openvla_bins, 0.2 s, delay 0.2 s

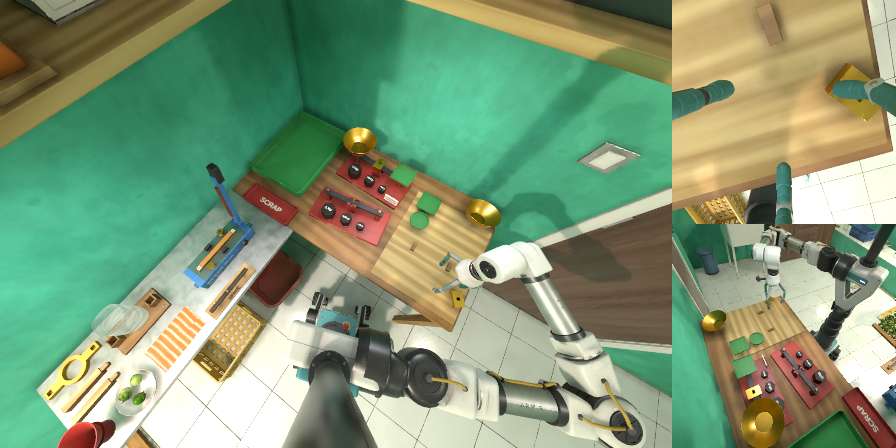R 409 207 831, 0 36 93, 12 92 -36, 100, tips 0 -57 199, 48 28 199, -49 28 200. Camera 935, -1 -39 -92

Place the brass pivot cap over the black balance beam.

137 138 130 127 128 131 146 128 128 128 128 128 128 128 128 128
